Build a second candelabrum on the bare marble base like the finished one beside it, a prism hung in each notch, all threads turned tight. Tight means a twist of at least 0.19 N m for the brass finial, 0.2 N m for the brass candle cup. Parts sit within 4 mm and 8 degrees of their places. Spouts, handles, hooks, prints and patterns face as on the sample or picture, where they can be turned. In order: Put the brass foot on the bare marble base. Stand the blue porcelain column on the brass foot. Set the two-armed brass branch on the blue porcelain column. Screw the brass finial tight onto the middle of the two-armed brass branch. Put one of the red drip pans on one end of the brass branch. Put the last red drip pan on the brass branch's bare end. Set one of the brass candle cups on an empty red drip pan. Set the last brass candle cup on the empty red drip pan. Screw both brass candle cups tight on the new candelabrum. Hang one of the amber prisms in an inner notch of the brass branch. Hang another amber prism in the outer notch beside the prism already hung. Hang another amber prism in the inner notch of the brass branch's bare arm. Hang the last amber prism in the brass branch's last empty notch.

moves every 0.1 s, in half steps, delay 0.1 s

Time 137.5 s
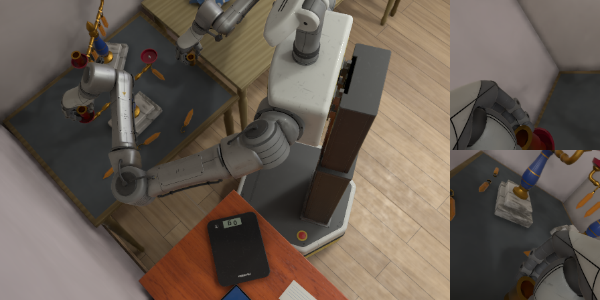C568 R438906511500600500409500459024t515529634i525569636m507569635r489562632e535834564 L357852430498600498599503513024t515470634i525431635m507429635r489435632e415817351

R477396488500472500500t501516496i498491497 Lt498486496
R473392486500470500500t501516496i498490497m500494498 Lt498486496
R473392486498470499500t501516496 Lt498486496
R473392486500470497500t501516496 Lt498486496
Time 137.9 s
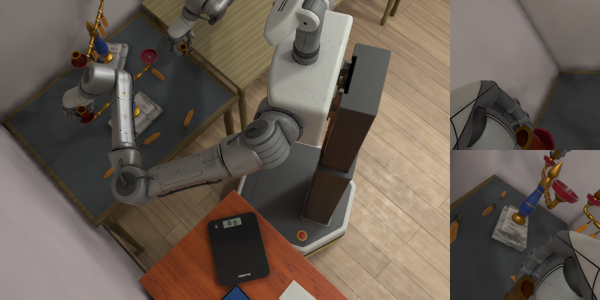C568 R433885509499600500418499443024t515529634i525569635m507569635r489562632e526817570 L357852430498600498599503513024t515470634i525431635m507429635r489435632e415817351

R473392486501470498500t501516496 Lt498486496
R472392484500468500500t501516496 Lt498486496
R470394480498466499500t501516496 Lt498486496
R466400475498464499500t501516496 Lt498486496
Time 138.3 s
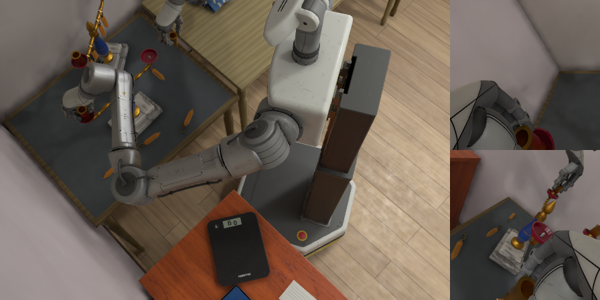C568 R427862506500600501433500426024t515529634i525569635m507569635r489562632e517800571 L357852430498600498599503513024t515470634i525431635m507429635r489435632e415817351

R462412467498462499500t501516496 Lt498486496
R461436459500462500500t501516496 Lt498486496
R459462451500462500500t501516496 Lt498486496
R458494442500462500500t501516496e410510454 Lt498486496
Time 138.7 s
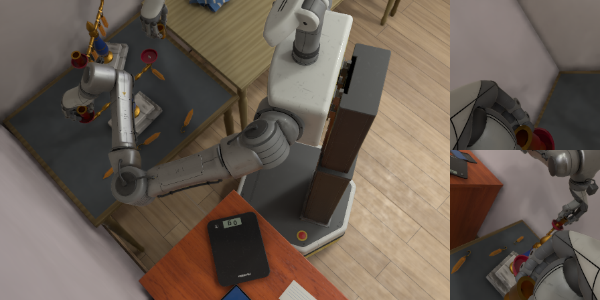C568 R419844500500600500456500410024t515529634i525569635m507569635r489562632e504792567 L357852430498600498599503513024t515470634i525431635m507429635r489435632e415817351

R457518437500464500500t501516496 Lt498486496e498498503
R464524444500470500500t501516496 Lt498486496
R473518458500478500500t501516496 Lt498486497
R489512477500488500500t501516496 Lt498485497
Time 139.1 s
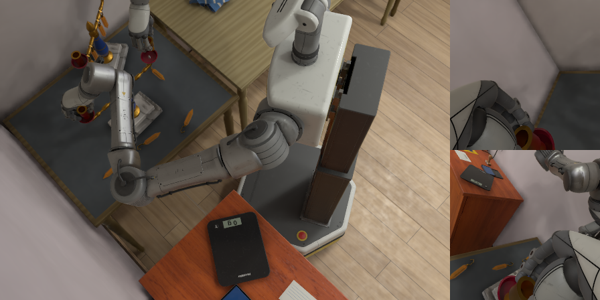C568 R410846488500600500481500402024t515529634i525569635m507569635r489562632e487795558 L357852430498600498599503512024t515470634i525431635m506430635r489435632e415817350

R497502493t501516496 Lt498486497
R503498500t501516496 Lt498485496
Rt501516496 Lt498486496
Rt501516496 Lt498486496
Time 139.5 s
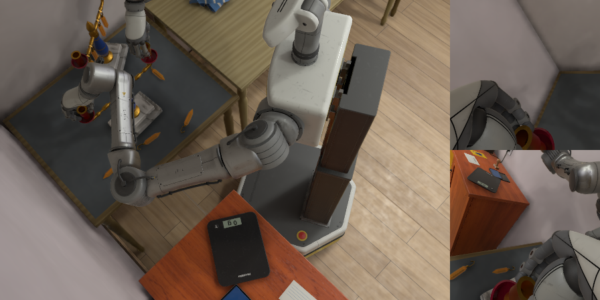C568 R408848485500600500486500401024t515529634i525569635m507569635r489562632e483797555 L357852430498600498599503513024t515470634i525431635m506429635r489435632e415817350

Rt501516496 Lt497486496
Rt501516496 Lt497486496
Rt501516496 Lt497486496
Rt501516496 Lt497486496
Rt501516496 Lt497486496
Rt501516496 Lt497486496
Rt501516496 Lt497486496
R503502500t501516496 Lt497486496
R503506500t501516496 Lt497486496
R504508498t501516496 Lt497486496
R504508498t501516496 Lt497486496
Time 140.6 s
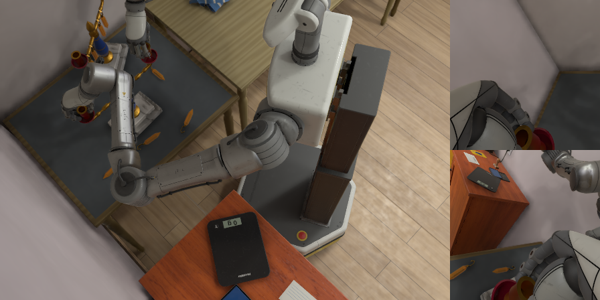C568 R408849485500600500486500401024t515529634i525569635m507569635r489562632e483797555 L357852430498600498599503513024t515470634i525431635m506429635r489435632e415817350

R504508498t501516496 Lt497486496
R503508500t500516496 Lt497486497
R503508500t500516496 Lt497486497
R501506498t500516496i499491497 Lt497486496
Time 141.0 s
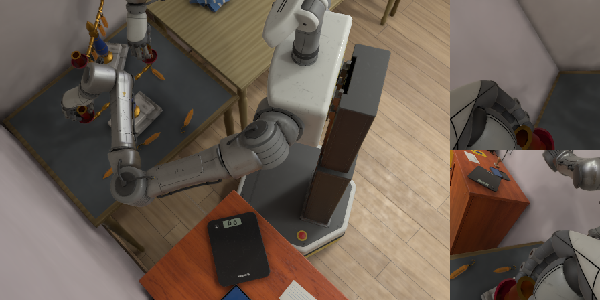C568 R408851485500600500486500401024t515529634i525569635m507569635r489562632e483798555 L357852429498600498599503513024t515470634i525431635m506429635r489435632e415817350

Rt500516496 Lt497486496
Rt500516496 Lt497486496
Rt500516496 Lt497486496
Rt501518495i499490497 Lt497484496i499509497m500508497
R503500502500502500500t502527491i498485495m499491497 L503500500501502498500t499473491i498515495m500511496
R504500505500508500500t502528491i498484495 L504500498504510495500t500466487i498520493m500513495
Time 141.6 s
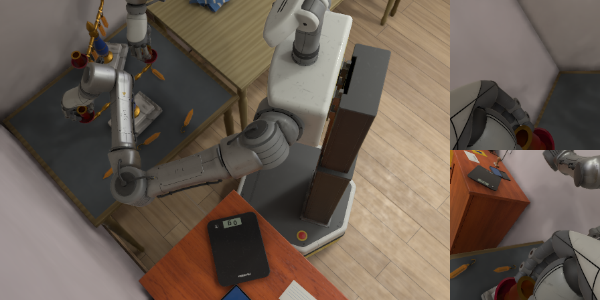C568 R408852485500600500486500401023t515529634i526568635m507569635r489562632e483799555 L357852430498600498599502512024t515470634i525431635m507429635r489435632e415817350

R504502505502542501500t502528491m500490497 L504500498504542495500t500466487
R504502505502580501500t501526491m500490496 L502500497501578498500t500467487
R506502502500598500500t501523492e544520527 L505500496500598500500t500468487i497518493
R506502499500602500500t501520493i497485495e533556512 L502500497501602498500t500470489i497517494m499512495e511466437
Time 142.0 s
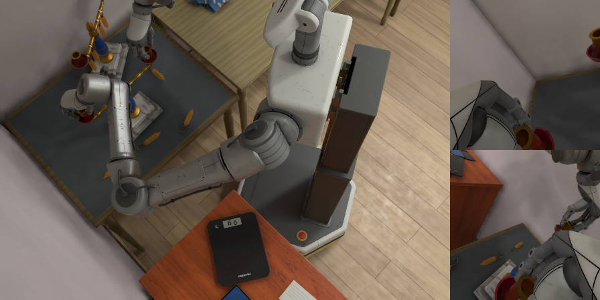C568 R408852485500600501449501414022t515532634i526569636m506570636r489562632e488797559 L358852429500600499596500473022t515469634i526431635m507429635r489435632e416816343

R506502499499604502500t500518494m500490496 L502500497501604498500t499473490i497516494
R506502499499604502500t500518495i497486496 L501500496503604500500t499474491i497515495m499511496
R506502499500606500500t500518495m500490497 L499502494503604500500t499475492i498514495
R503502500502606501500t500518494i497485495 L499502494500604500500t499476492
